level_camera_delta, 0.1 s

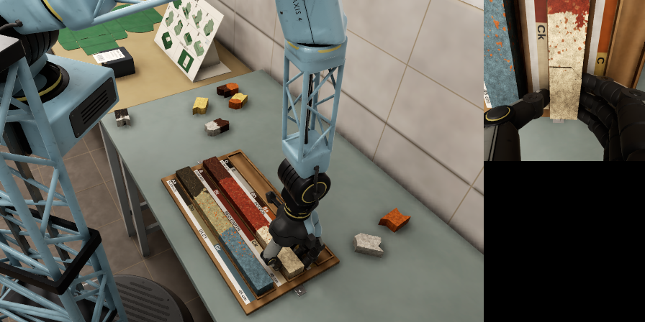R 148 847 556, 1 100 -1, 86 0 51, 39, tips 0 -32 175, 30 31 178, 0 31 178, -30 31 178. Base. Camera 889, 3 69 73, 100 -4 0

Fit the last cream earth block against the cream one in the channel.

R500500501500500500499t500499500r500500500 B500500500
